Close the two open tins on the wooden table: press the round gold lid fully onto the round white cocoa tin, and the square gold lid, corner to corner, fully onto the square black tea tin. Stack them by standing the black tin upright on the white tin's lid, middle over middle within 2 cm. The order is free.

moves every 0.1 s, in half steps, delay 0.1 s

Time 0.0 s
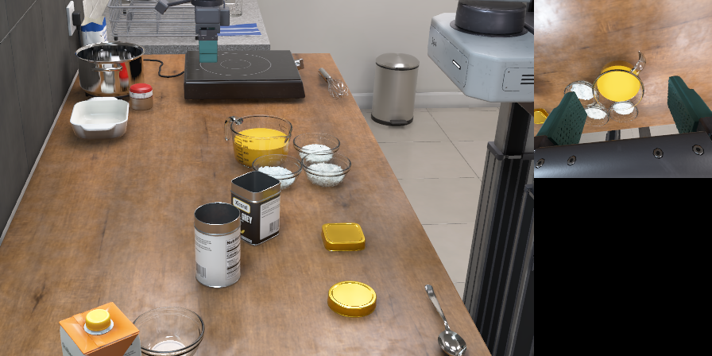C527 R469625656500600500491500600094e494576654

hold
R507500485
R517500461
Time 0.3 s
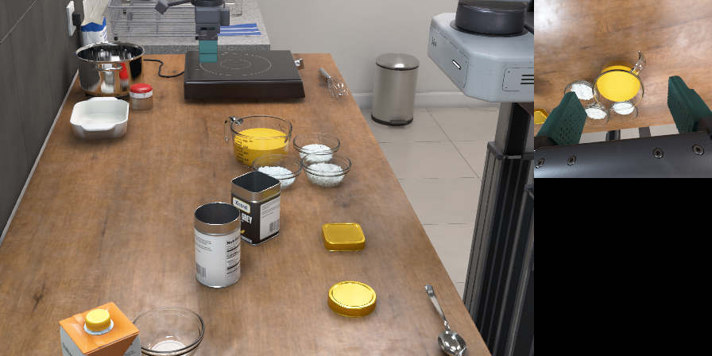C527 R469625655500600500491500600094e494576653

R532500433
R542500413
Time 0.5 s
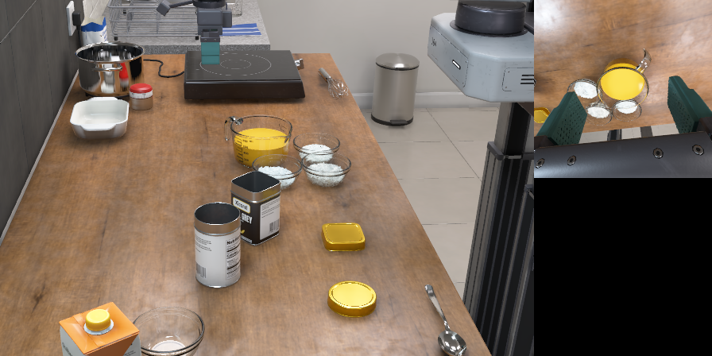C527 R472625649500600500491500600094e497576648

R548500400
R547500397
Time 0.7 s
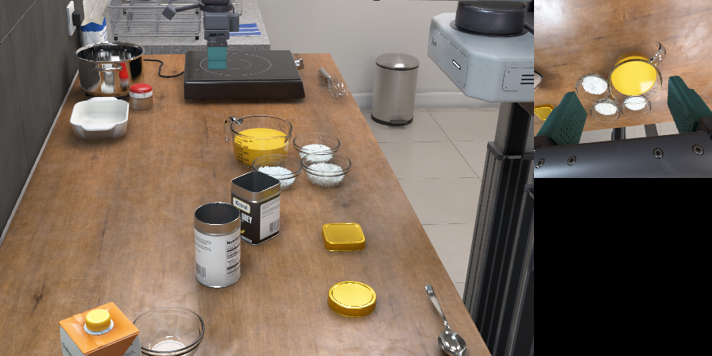C527 R477625639500600500491500600094e502576640

R548500396
R550500397
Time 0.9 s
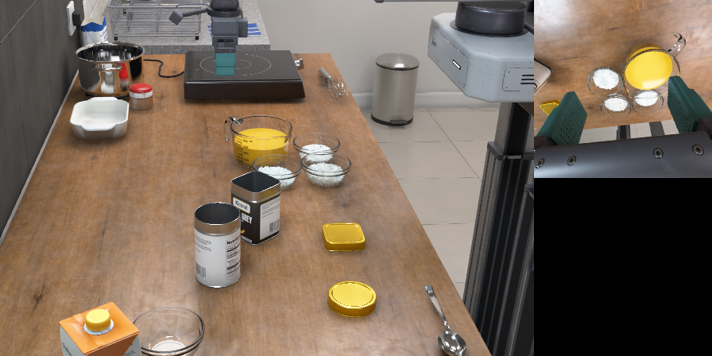C527 R482625629499600500491500600094e507576632

R550500397
R548500396
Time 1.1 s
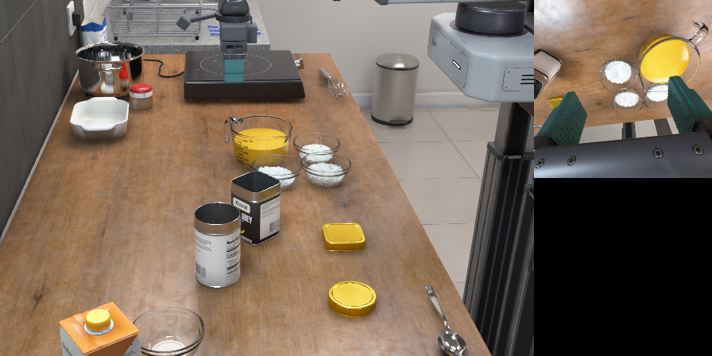C527 R486625621499600500491500600094e509576627

R548500396
R548500396
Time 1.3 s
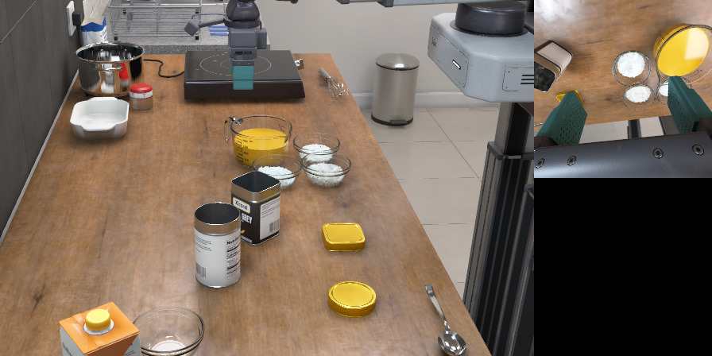C527 R492625608499600500491500600094e516576615

R548500396
R548500396
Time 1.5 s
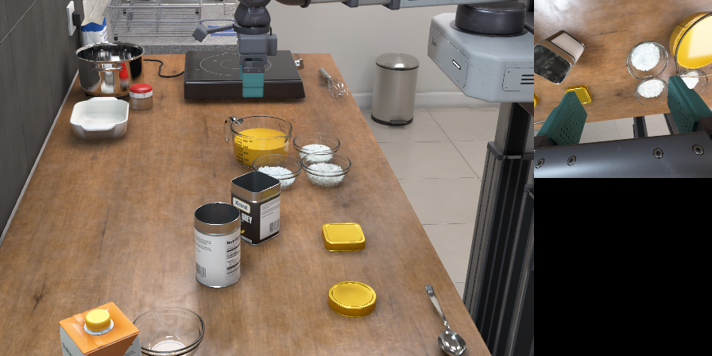C527 R497625598499600500491500600094e520576607

R548500396
R548500396
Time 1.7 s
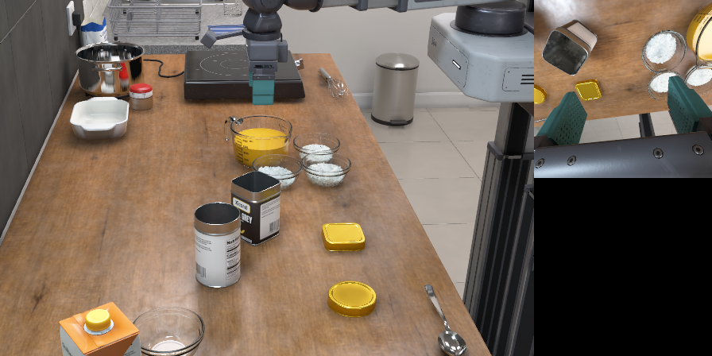C527 R502625588499600500491500600094e524576598

R548500396
R548500396
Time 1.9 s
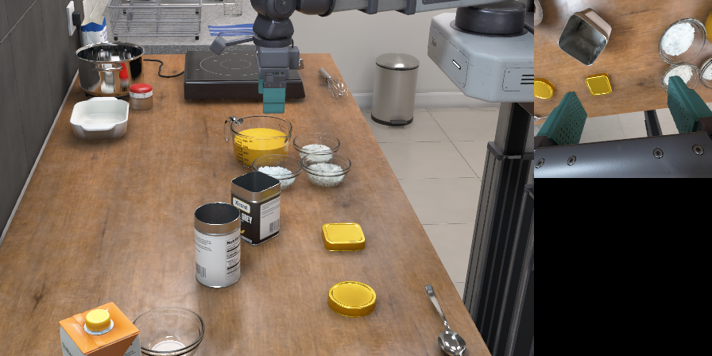C527 R506625577499600500491500600094e528576590

R548500396
R548500396
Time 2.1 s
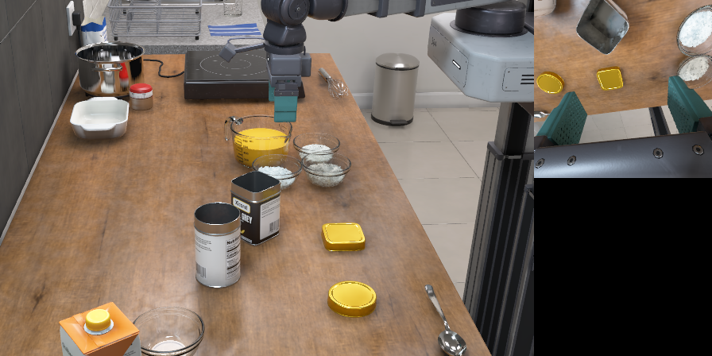C527 R511625567499600500491500600094e532576582

R548500396
R549500394
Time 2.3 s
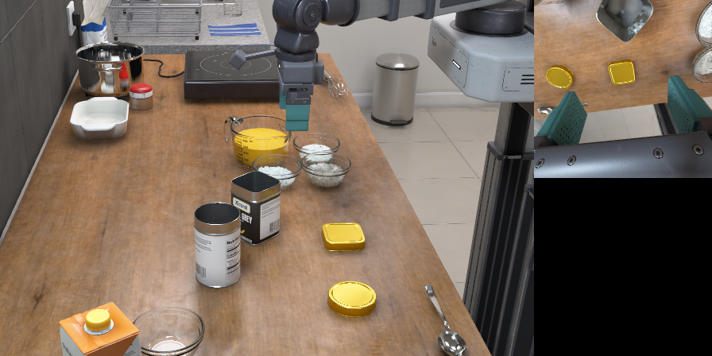C527 R516625557499600500491500600094e536576573

R548500396
R547500395
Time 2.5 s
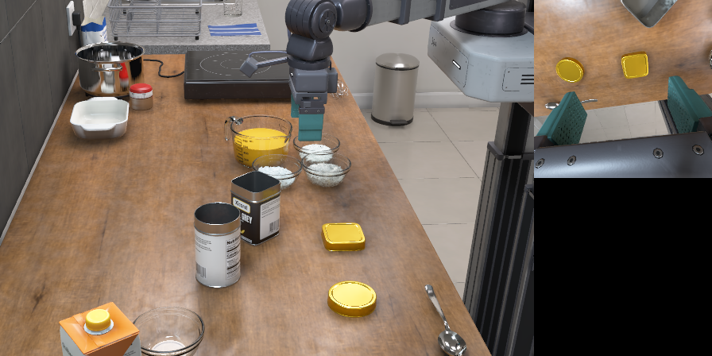C527 R521625547499600500491500600094e539576564

R547500395
R548500393
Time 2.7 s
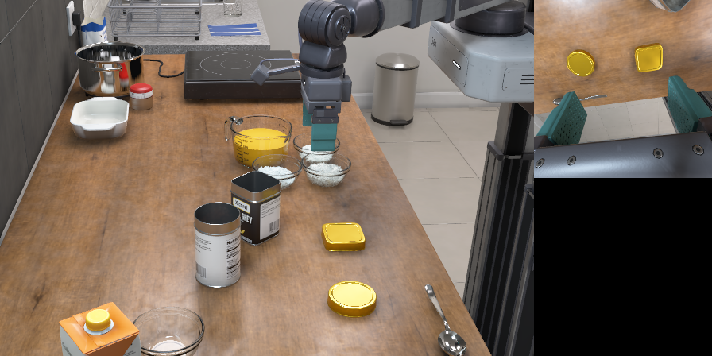C527 R526625536499600500491500600094e543576555

R548500396
R548500396
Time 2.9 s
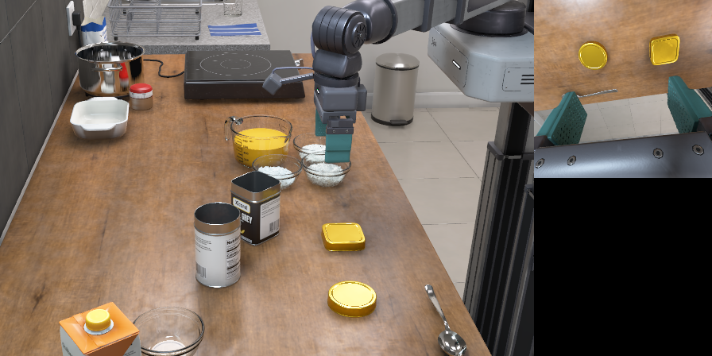C527 R531625526499600500491500600094e546576546

R543500404
R535500421
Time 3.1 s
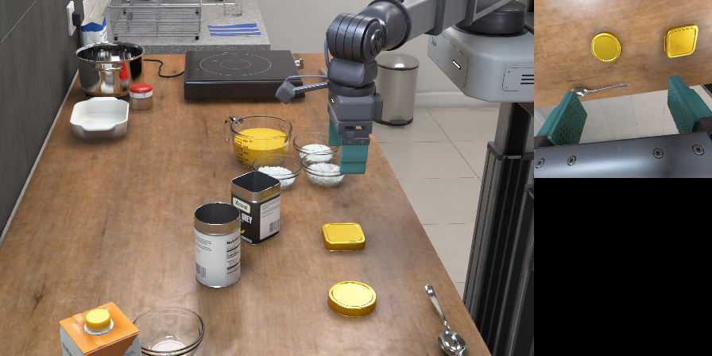C527 R536625516500600500491500600094e550576537

R523500448
R510500476
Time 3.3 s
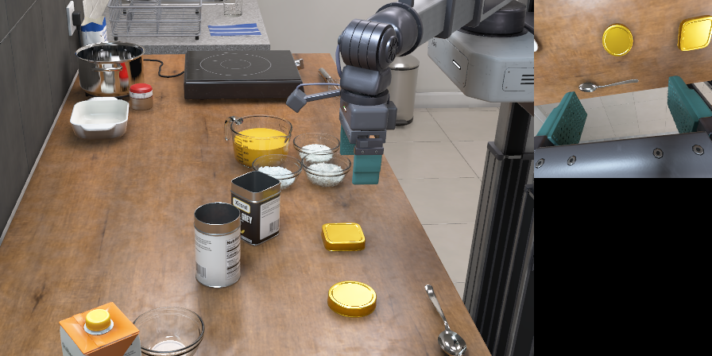C527 R538625510500600500491500600094e552576532

hold
hold
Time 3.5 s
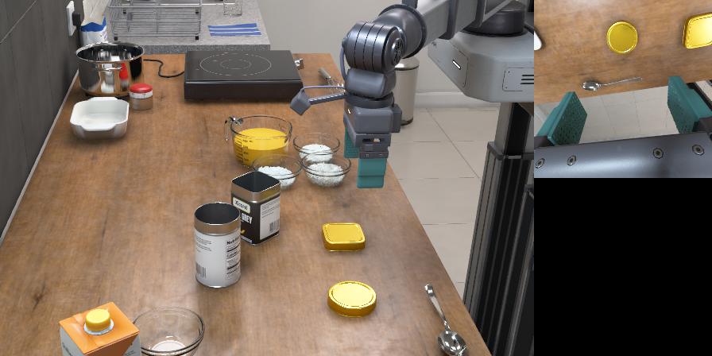C527 R539625509500600500491500600094e552576531

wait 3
R500506500e498506499
R500516500e498516499
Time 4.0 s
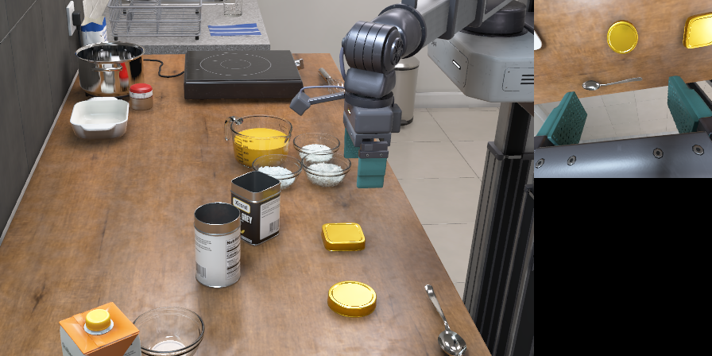C527 R539625509500600500491500600094e552576531

R500528500e498528499
R500540500e498538499
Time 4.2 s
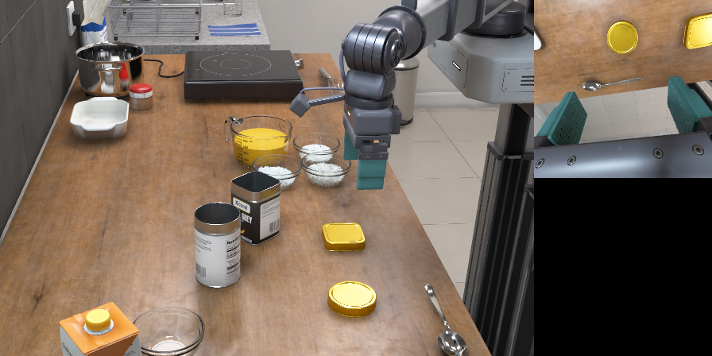C527 R539626509500600500491500600094e552578531

R500550500e498546499
R500558500e498550499
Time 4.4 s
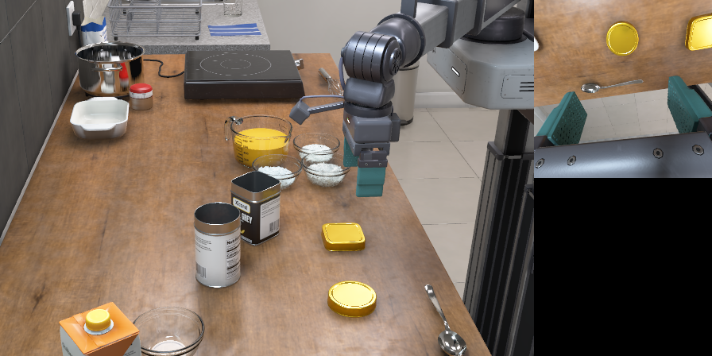C527 R539631509500600500491500600094e552584531

R500562500e498548499
R500560500e498548499
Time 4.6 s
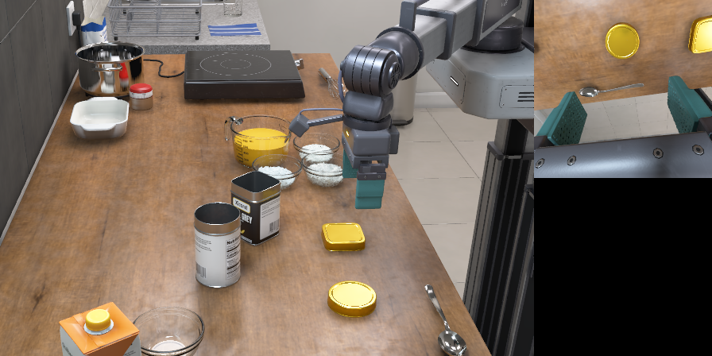C527 R539636509500600500491500600094e552589531

R500562500e498548499
R500560500e498548499
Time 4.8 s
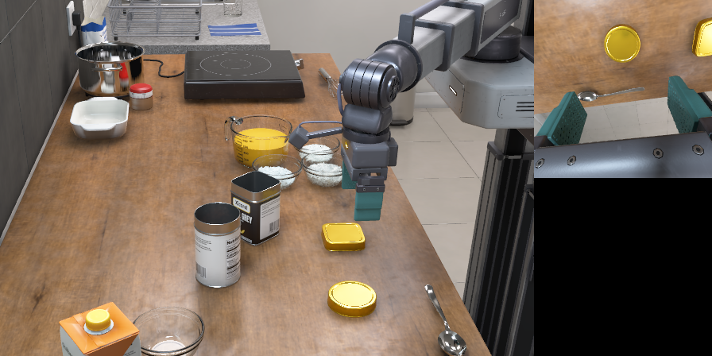C527 R539640509500600500491500600094e552591531

R500560500e498548499
R500562500e498548499
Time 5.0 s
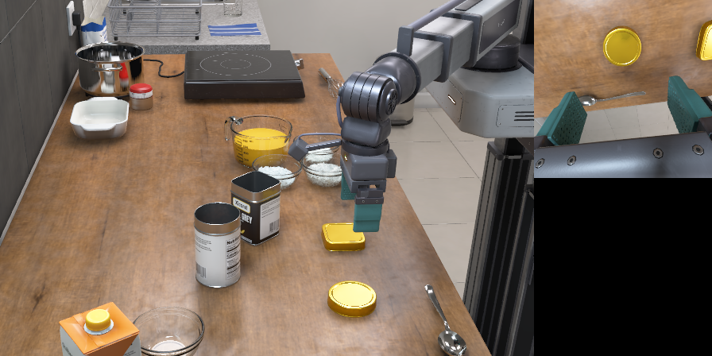C527 R539646509500600500491500600094e552599531

R500562500e498548499
R500560500e498548499
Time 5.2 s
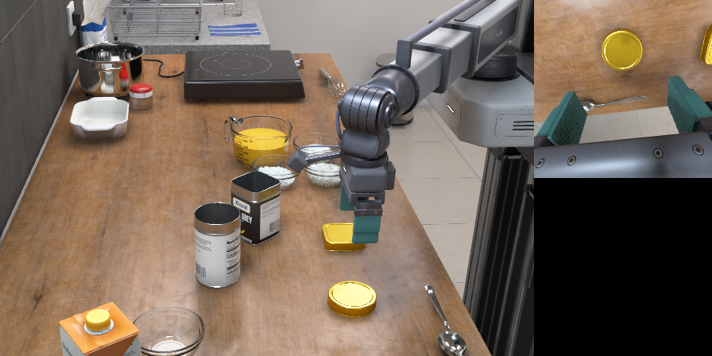C527 R539650509500600500491500600094e552601531

R500562500e498548499
R500560500e498548499
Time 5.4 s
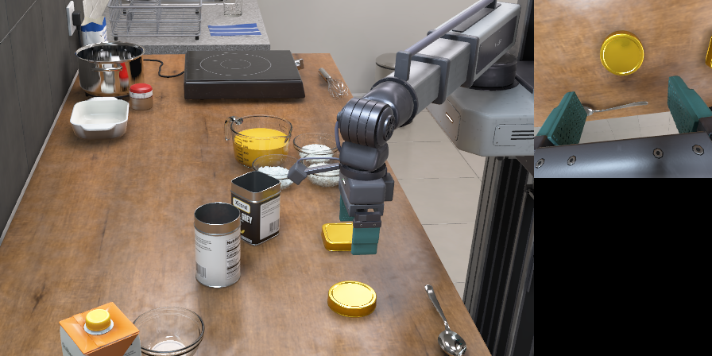C527 R539656509500600500491500600094e552609531

R500560500e498548499
R500562500e498548499
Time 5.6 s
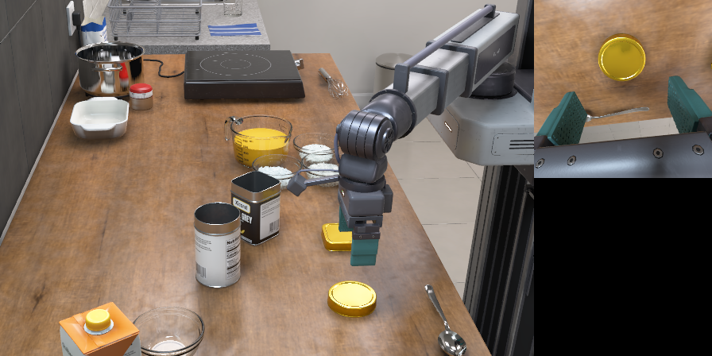C527 R539661509500600500491500600094e552614531

R500562500e498548499
R500562500e498548499
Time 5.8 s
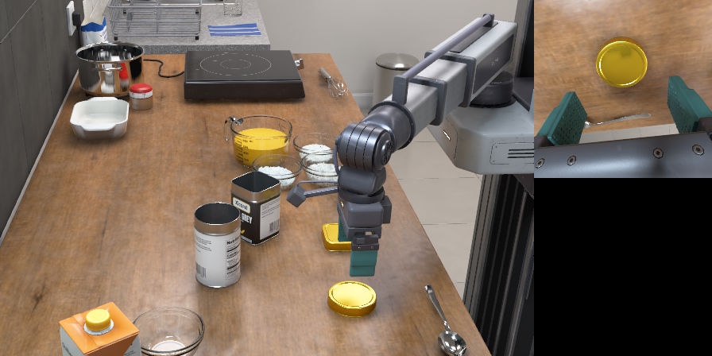C527 R539666509500600500491500600094e552619531

R500560500e498548499
R500554500e498548499
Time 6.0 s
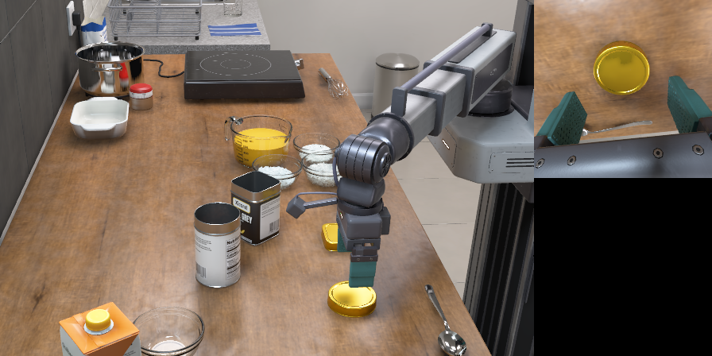C527 R539671509500600500491500600094e552624531

R500544500e499544497
R500528500e499528497
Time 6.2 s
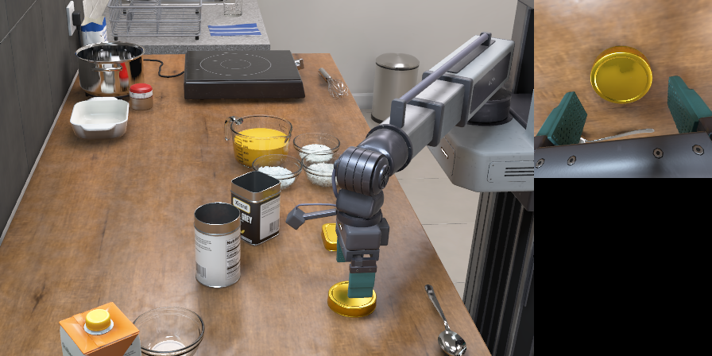C527 R539676509500600500491500600094e552629531

hold
hold
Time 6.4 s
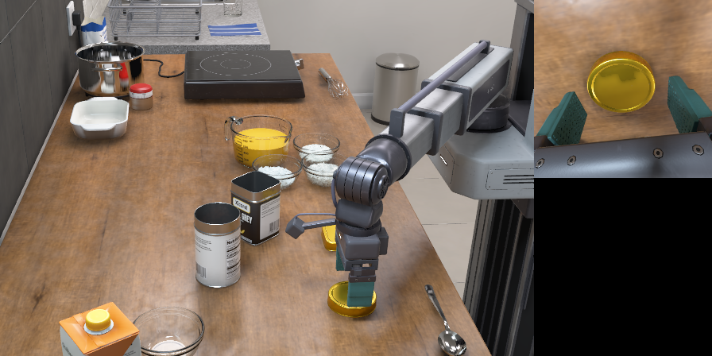C527 R539679509500600500491500600094e552630531

hold
hold
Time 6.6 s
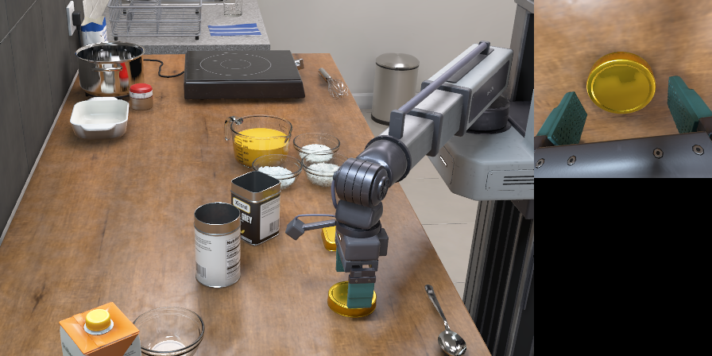C527 R539679509500600500491500600094e552630531

R500502500
R500510500e498510499
R500526500e498526499
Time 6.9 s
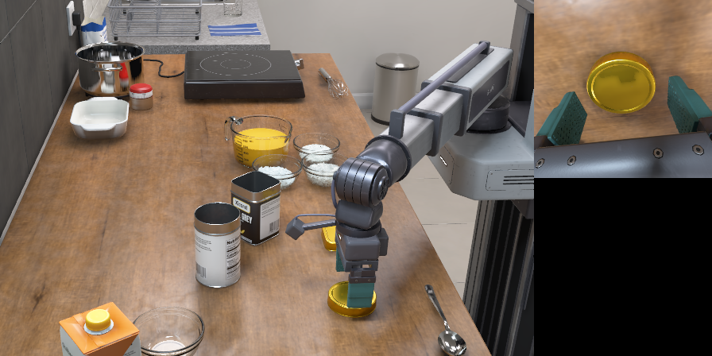C527 R539679510500600500491500600094e552630531

R500536500e498536499
R500536500e498536499
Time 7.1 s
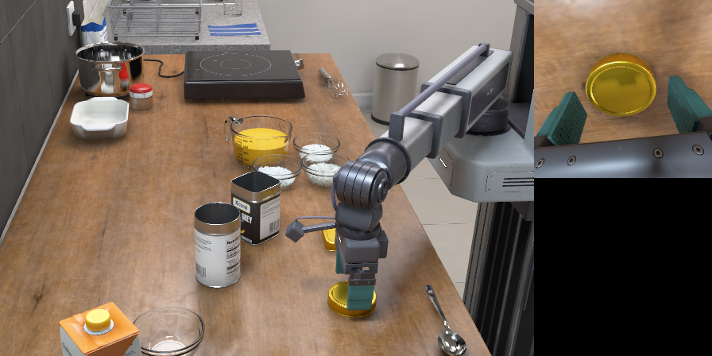C527 R539682510500600500491500600094e552634531

R500522500e499522497
hold
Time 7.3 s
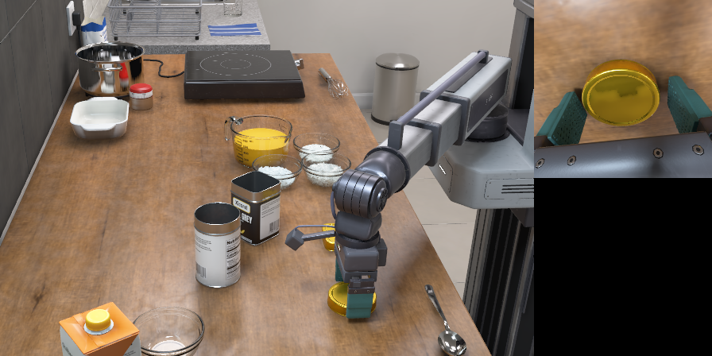C527 R539685509500600500491500600094e552637531

hold
R500500500500500500460
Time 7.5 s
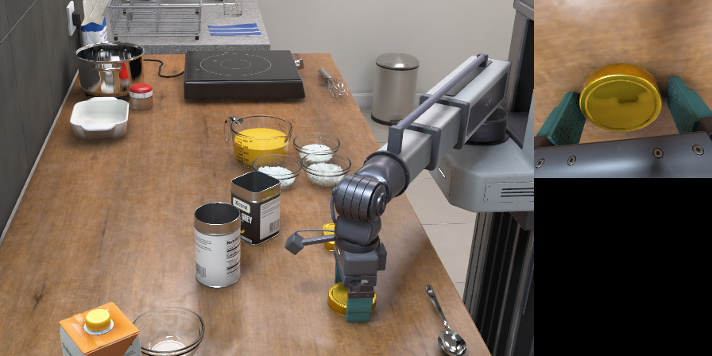C527 R539686510500600500491500600094e552637531

R500500500500500500460
R500500500500500500460
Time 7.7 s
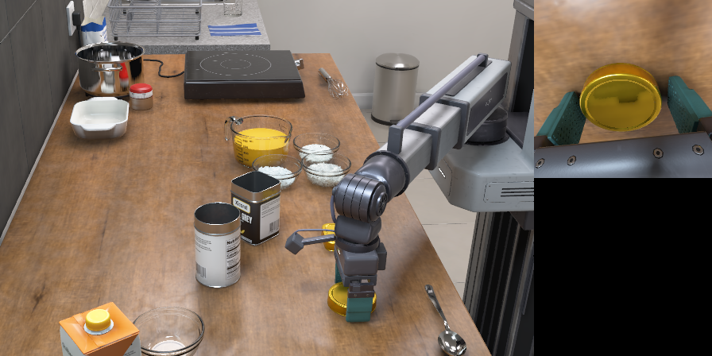C527 R539686509500600500491500600091e552637531

R500500500500500500460
R500500500500500500490
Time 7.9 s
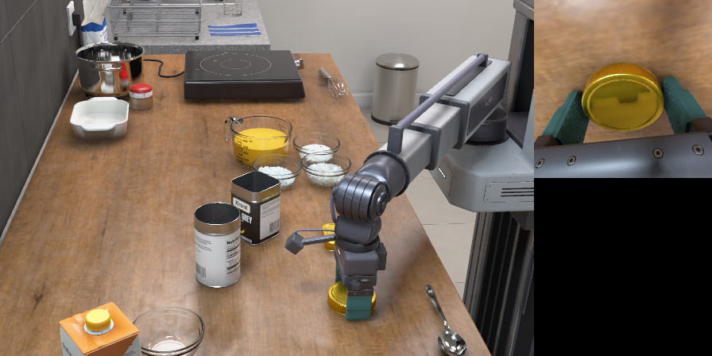C527 R539685510500600500491500600085e552637531

R500500500500500500490
R500500500500500500490
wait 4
R500498500
R500492500e498492499
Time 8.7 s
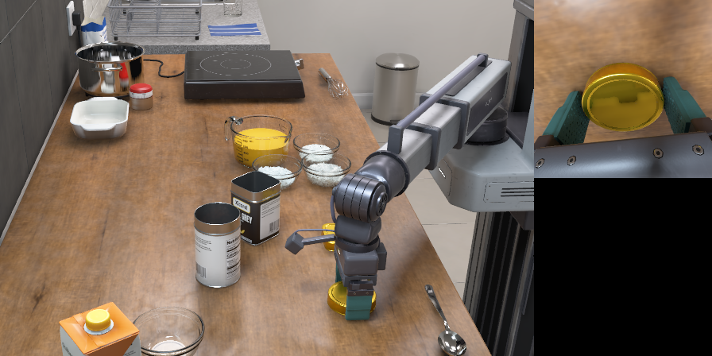C527 R539686510500600500491500600084e552637531

R500478500e498478499
R500462500e498464499
